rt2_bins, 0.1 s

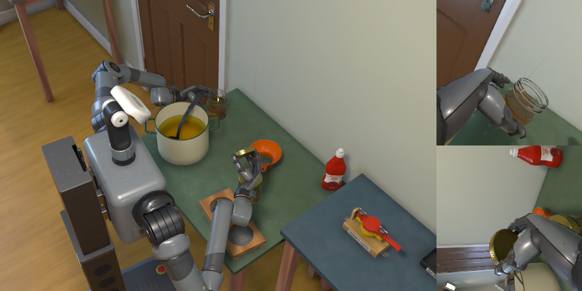R 486 19 242, 7 89 45, 91 12 -39, 82, tips 17 -1 124, 28 96 125, 6 98 125, -17 92 121. L 588 490 71, 63 -70 -35, -74 -68 3, 96, tips 17 13 122, 29 -106 124, 6 -107 124, -18 -107 121. Base. Camera -177 -966 1644, 32 57 -75, 88 -48 1

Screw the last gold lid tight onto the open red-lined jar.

0 128 128 128 128 128 128 77 128 128 128 128 128 128 128 128 128 128 128 128 133 123 125 128 128 128 1 128 128 128 128 128 128 128 128 128 128 128 128 128 128 128
